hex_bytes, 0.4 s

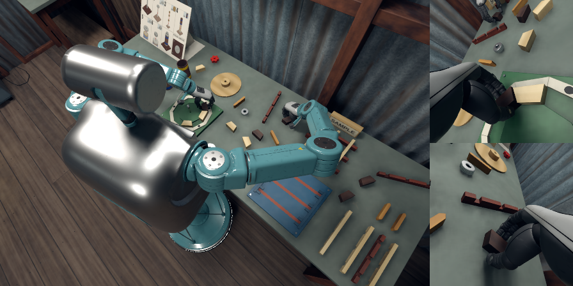R 240 944 592, 0 100 0, -33 0 94, 40, tips 15 19 124, 21 74 126, 4 74 125. L -158 921 681, -10 99 -1, -98 -10 -15, 23, tips 15 -27 124, 21 -65 125, 4 -65 126. Base. Camera 967, -10 88 46, 99 12 0

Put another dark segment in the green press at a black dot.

80080080080080080096380080080080080080080080080080381584796E7EC801EA8800800800800800800800800800800800800
